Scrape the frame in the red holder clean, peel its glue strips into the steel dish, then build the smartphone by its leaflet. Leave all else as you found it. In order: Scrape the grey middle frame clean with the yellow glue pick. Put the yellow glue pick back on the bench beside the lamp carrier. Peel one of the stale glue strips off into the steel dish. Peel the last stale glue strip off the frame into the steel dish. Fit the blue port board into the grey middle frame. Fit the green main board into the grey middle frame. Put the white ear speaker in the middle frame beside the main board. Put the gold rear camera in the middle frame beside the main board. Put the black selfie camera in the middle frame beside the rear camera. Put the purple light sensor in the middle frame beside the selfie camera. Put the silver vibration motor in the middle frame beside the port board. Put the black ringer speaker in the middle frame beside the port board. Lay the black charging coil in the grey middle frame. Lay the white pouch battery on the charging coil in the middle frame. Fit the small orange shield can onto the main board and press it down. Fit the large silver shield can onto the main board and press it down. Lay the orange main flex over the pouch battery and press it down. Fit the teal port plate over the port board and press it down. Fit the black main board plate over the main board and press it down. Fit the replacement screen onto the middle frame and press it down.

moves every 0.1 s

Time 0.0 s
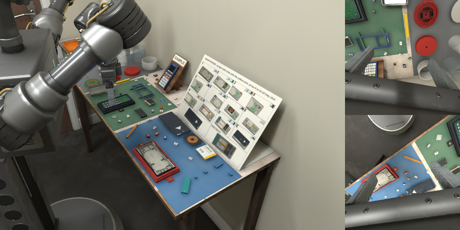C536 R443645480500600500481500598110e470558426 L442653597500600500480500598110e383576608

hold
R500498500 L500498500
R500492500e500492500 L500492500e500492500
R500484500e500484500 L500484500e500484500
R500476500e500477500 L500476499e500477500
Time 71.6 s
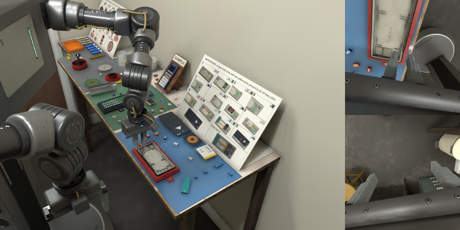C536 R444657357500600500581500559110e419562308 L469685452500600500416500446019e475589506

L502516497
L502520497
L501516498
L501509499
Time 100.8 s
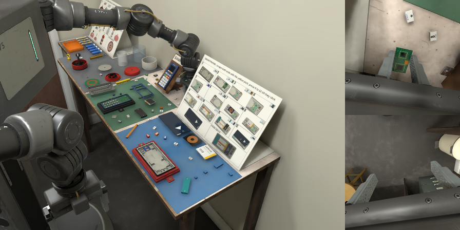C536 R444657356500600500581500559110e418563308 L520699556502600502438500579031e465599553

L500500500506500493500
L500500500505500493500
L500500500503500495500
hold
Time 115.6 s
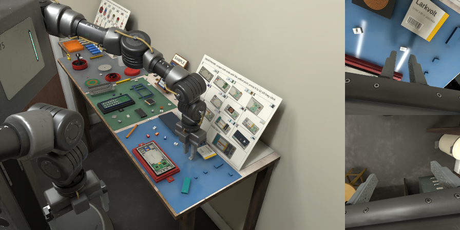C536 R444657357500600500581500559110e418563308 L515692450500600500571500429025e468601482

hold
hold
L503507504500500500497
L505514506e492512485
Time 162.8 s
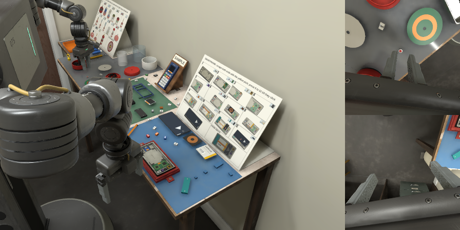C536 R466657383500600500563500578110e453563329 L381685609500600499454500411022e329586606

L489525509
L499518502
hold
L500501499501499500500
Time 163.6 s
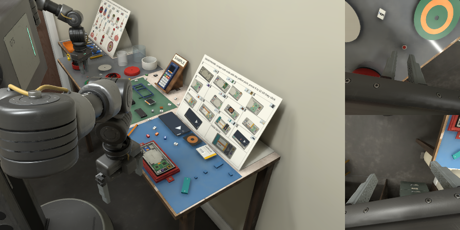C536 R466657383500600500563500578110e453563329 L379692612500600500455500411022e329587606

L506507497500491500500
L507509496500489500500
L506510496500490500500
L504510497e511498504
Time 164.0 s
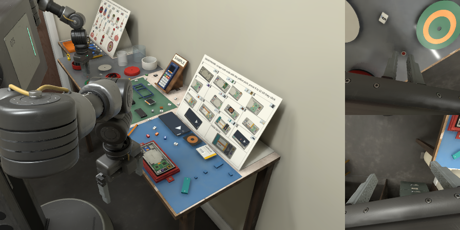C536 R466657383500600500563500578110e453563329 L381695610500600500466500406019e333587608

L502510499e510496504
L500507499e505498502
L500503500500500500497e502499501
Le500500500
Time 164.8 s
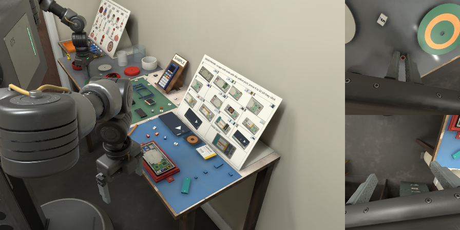C536 R466657383500600500563500578110e453563329 L381698610500600500467500405013e336587609

L500500499500500500497
hold
L499499500500500500497
hold
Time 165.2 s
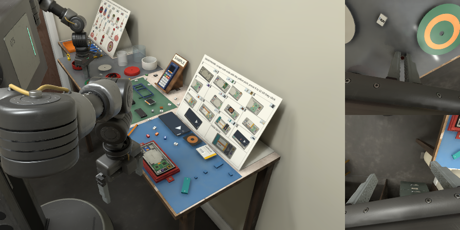C536 R466657383500600500563500578110e453563329 L381698610500600500467500405009e336587609

L500500500
hold
hold
hold
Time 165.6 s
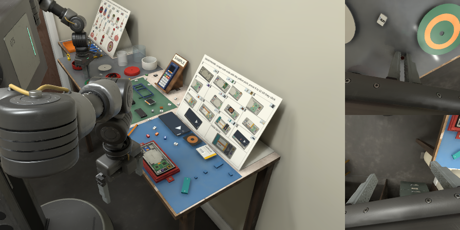C536 R466657383500600500563500578110e453563329 L381698610500600500468500405009e336587609

L500487500
L501473499
L507462493500501500500
L515462485499502500500
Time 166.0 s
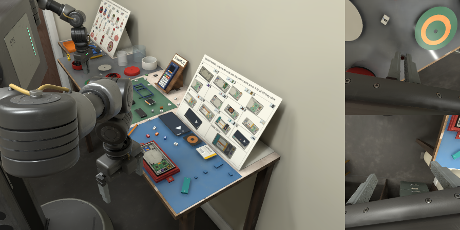C536 R466657383500600500563500578110e453563329 L382690609500600500467500406009e332586607

L528473474498505500500
L539488465498507501500
L546498459498508502500
L547500459498507502500
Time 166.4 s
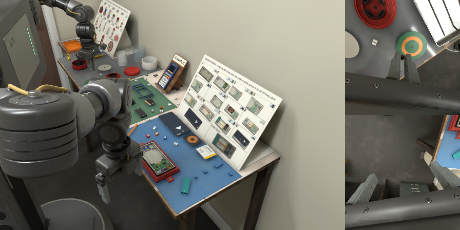C536 R466657383500600500563500578110e453563329 L395683597499600498460498408009e344585611

L547500459498507501500
L546499460498506501500
L546499460498506501500
L546500459498506501500e567500496
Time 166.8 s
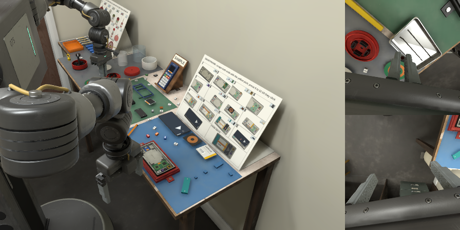C536 R466657383500600500563500578110e453563329 L413683581497600496452495412009e370585612

L543500457498506500500e566500490
L540499453498506500500e565498486
L534499449498506501500
L530499447498505501500
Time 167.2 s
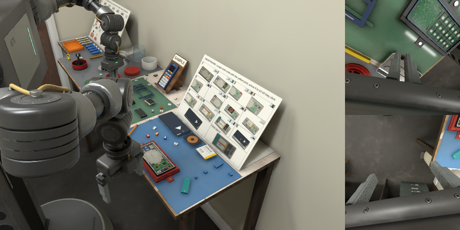C536 R466657383500600500563500578110e453563329 L429683564496600494445493417009e395585607

L528500446498505501500
L527500445498505501500
L524500443498506501500e555502467
L519500442498506501500
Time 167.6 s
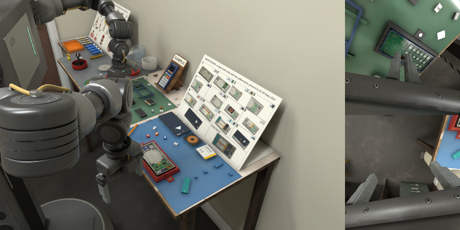C536 R466657383500600500563500578110e453563329 L439683542494599492440490421009e418587596

L512499441498506501500
L508499439498506501500
L507500438498507501500
L509500439499507501500
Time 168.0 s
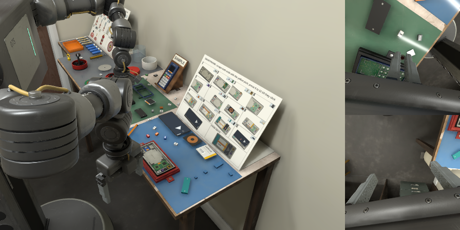C536 R466657383500600500563500578110e453563329 L443683519491599490434487426009e436589579

L513500441499507501500e537503449
L518499442498507501500e533501447
L523499443498507501500
L526500444498507502500
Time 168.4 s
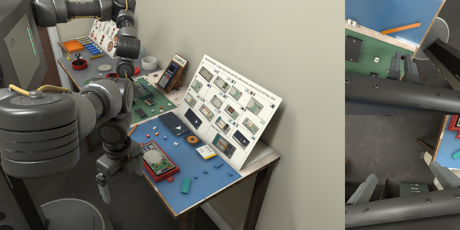C536 R466657383500600500563500578110e453563329 L449683496489599490427485433009e449591559

L528500446498507502500
L528500447498507501500
L529499447498507501500
L530500447499506501500
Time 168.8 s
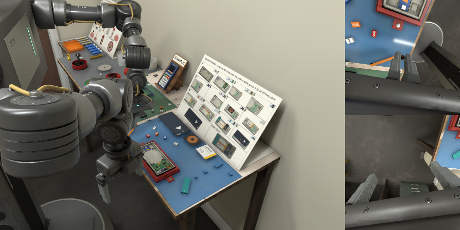C536 R466657383500600500563500578110e453563329 L460683475485598489422481441009e456591537

L529502451499506501500
L525507457499505501500
L516515473499504500500
L507521488
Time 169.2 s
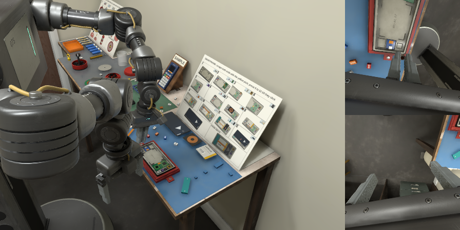C536 R466657383500600500563500578110e453563329 L469685459482598489418479447009e458593517

L502517499
hold
hold
hold
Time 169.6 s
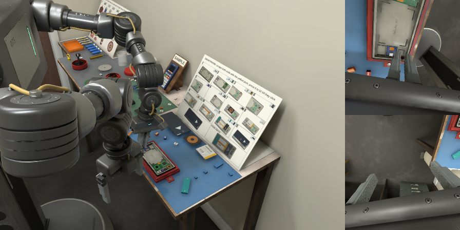C536 R466657383500600500563500578110e453563329 L470689458483598489418480447009e458596516

hold
L500504500
L500508500
L499510500
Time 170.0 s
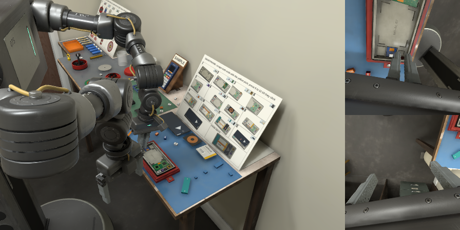C536 R466657383500600500563500578110e453563329 L470690458483598489418480447009e458597515

L500508500
L500505500
hold
hold
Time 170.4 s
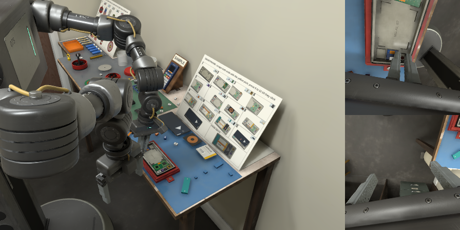C536 R466657383500600500563500578110e453563329 L470693458483598489418480447009e457598515

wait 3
L499500501
L499500501500500500505
hold
hold
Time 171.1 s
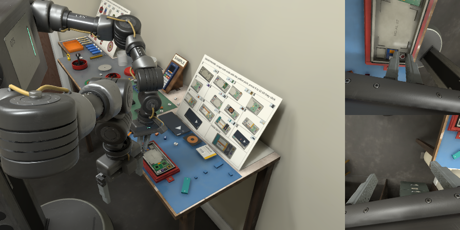C536 R466657383500600500563500578110e453563329 L470693458483598489418480447014e457598515

hold
L500499500
L500495501501500499500
L500490502502500497500
L500488504505500492500
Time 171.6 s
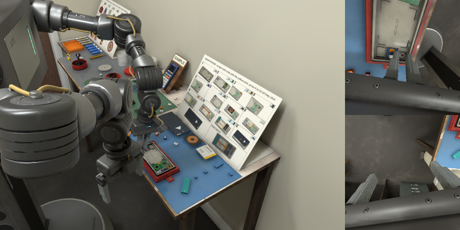C536 R466657383500600500563500578110e453563329 L470692459484598490417481447014e457597515

L500489506507500489500
L500492506507500489500
L500494506506500491500
L500496504
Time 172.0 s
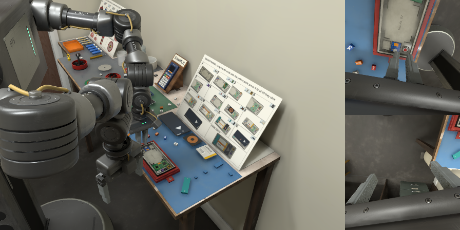C536 R466657383500600500563500578110e453563329 L470688461498600499416497446014e458593515

L500498502502500498500
hold
hold
hold
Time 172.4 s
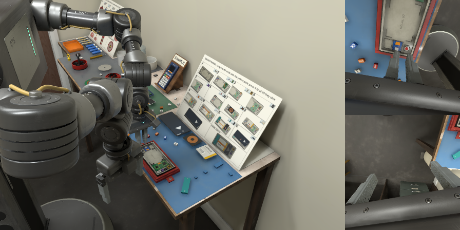C536 R466657383500600500563500578110e453563329 L470688461500600500416500446014e458592514

L500492504500496500500
L500485510500491500500
L501486523500480500500
L501494535500470500500e499497535
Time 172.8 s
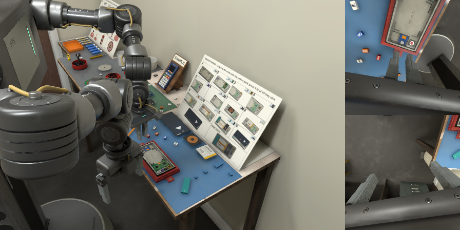C536 R466657383500600500563500578110e453563329 L470684465500600500423500436014e458590519

L502499542500464500500e497500541
L503500543500463500500e496494539
L502500543500463500500e494494540
L502500542500463500503e492497540
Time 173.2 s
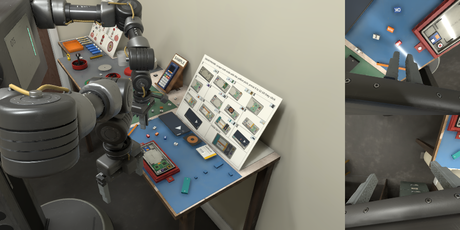C536 R466657383500600500563500578110e453563329 L471683483500600500468500405014e457588534

L501500542500463500500e490501541
L502500543500462500500
L502500544500462500500
L502500543500463500500
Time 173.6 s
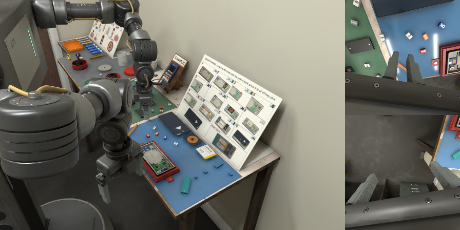C536 R466657383500600500563500578110e453563329 L472683500500600500518499402017e453589550

L502500542500463500500
L502501542500463501500e485499532
L502500542500463501500e484497531
L503500543500463500500e484497529
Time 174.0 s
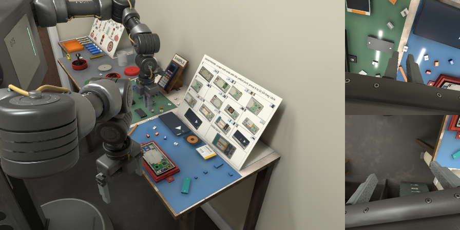C536 R466657383500600500563500578110e453563329 L473683516500600499563500422017e447589563

L502500544501462500500
L502500543501462500500
L502500542500463500500
L502500542500463500503
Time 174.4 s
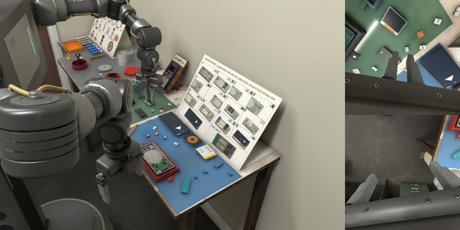C536 R466657383500600500563500578110e453563329 L474683533500600500593500462017e440590574

L502500543500463500500
L502500543500463500500
L502500542500463500500
L502500542500463500500
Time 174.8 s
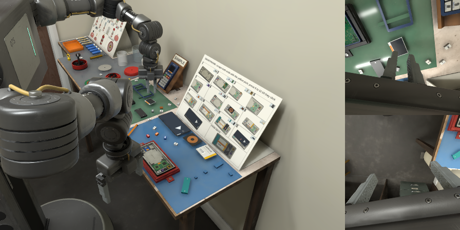C536 R466657383500600500563500578110e453563329 L475684549500600500599500512020e432591583

L502499542500463500500
L502500543501463500500e485499514
L502500542501463500500e487499512
L503500543500463500503e487500511
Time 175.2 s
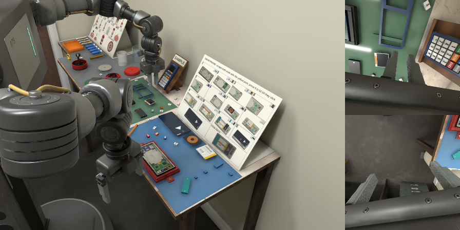C536 R466657383500600500563500578110e453563329 L476684566500600500581500558020e426591589

L502500543500463500500e488501510
L502500543500463500500
L502500542500463500500
L502500542500463500500e496496504
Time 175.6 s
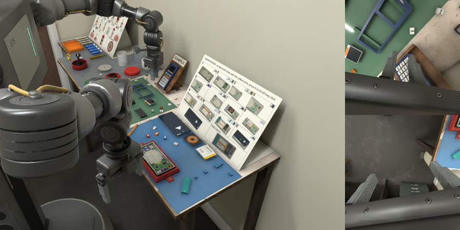C536 R466657383500600500563500578110e453563329 L477684582500600499543501590023e422592592

L502500542501463500500
L503499543501463500500
L502500542501463500500
L502500543500462500500
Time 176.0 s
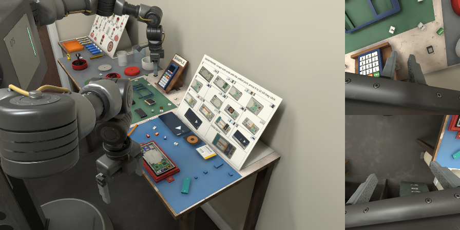C536 R466657383500600500563500578110e453563329 L478684599500600500495500600023e422592592

L502500542500463500500
L502501542500463500500
L502506537501467500500
L501512532501471501500e532516465
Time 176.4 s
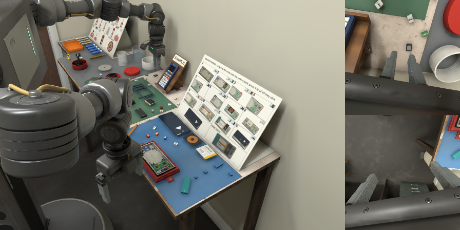C536 R466657383500600500563500578110e453563329 L478685614500600499450501586023e428595587

L502517522501481500500e529522464
L503521512
L502519504501498499500
hold
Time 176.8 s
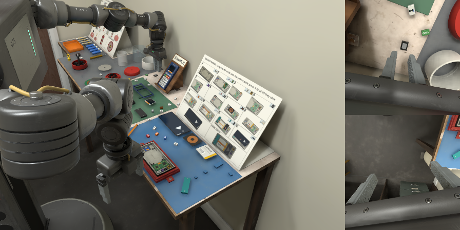C536 R466657383500600500563500578110e453563329 L479692618500600500439500579023e435603576

L500503501
hold
hold
L497507497500500500497e495500506
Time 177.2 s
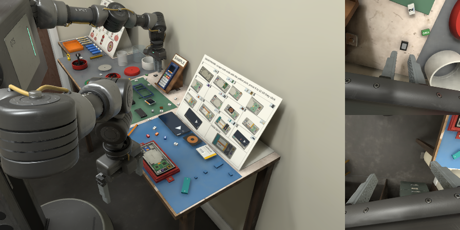C536 R466657383500600500563500578110e453563329 L479692618500600500439500580023e435604576

L494513495e489499513
L493516496e490503510
L496513498e496506502
L499508499e501506497
